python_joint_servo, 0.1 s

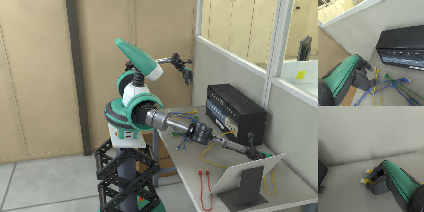R joints 89 41 -115 56 -95 6 -109, 736 -290 774, 33 54 -77, 88 -48 4, 1, tips 16 34 124, 18 57 126, 6 43 72, -10 40 64, -21 39 58. L joints 125 83 -95 122 -111 87 -98, 491 346 1056, 14 -17 -98, -76 -65 0, 14, tips 15 -26 125, 15 -67 126, 7 -43 74, -10 -40 66, -21 -39 60. Torso joints 211. Base. Camera -210 -1549 1776, 22 88 -41, 97 -24 0
right.servo_j([1.561, 0.714, -2.012, 0.969, -1.656, 0.108, -1.906])
right.gripper.move(0.001)
right.move_thumb(0.016, 0.034, 0.124)
right.move_index(0.018, 0.057, 0.126)
right.move_middle(0.006, 0.043, 0.072)
right.move_ring(-0.010, 0.040, 0.064)
right.move_little(-0.021, 0.039, 0.058)
left.servo_j([2.178, 1.446, -1.661, 2.134, -1.940, 1.522, -1.713])
left.gripper.move(0.014)
left.move_thumb(0.015, -0.026, 0.125)
left.move_index(0.015, -0.067, 0.126)
left.move_middle(0.007, -0.043, 0.074)
left.move_ring(-0.010, -0.040, 0.066)
left.move_little(-0.021, -0.039, 0.060)
torso.move(0.211)
base.move(0.000, 0.000, 0.000)

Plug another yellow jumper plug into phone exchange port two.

right.servo_j([1.558, 0.710, -2.012, 0.963, -1.648, 0.107, -1.915])
right.gripper.move(0.000)
right.move_thumb(0.016, 0.048, 0.119)
right.move_index(0.019, 0.042, 0.120)
right.move_middle(0.006, 0.043, 0.069)
right.move_ring(-0.010, 0.040, 0.061)
right.move_little(-0.020, 0.039, 0.056)
left.servo_j([2.178, 1.444, -1.661, 2.132, -1.940, 1.522, -1.713])
left.move_thumb(0.016, -0.026, 0.125)
left.move_middle(0.007, -0.044, 0.074)
left.move_little(-0.021, -0.039, 0.059)
